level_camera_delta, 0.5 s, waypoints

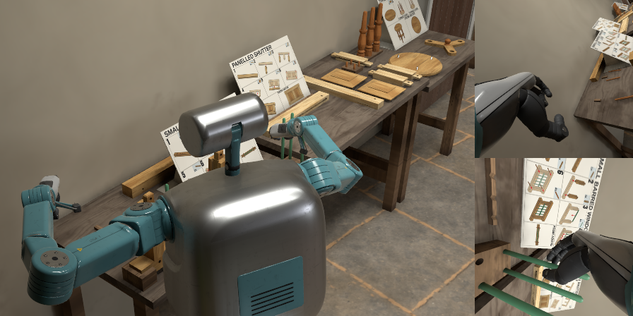R 176 1209 2136, 21 64 74, -96 0 27, 19, tips 16 29 124, 24 64 125, 7 63 126. L -494 1035 1454, -8 91 42, 17 42 -89, 28, tips 16 -17 107, 16 -77 107, 6 -44 74. Base. Camera 1387, 0 52 85, 100 0 0

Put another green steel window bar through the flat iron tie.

R499500500500500500484t499506500i500490500m500490500 L500500500500500500501t500500500i500500500m500499499 B500500500
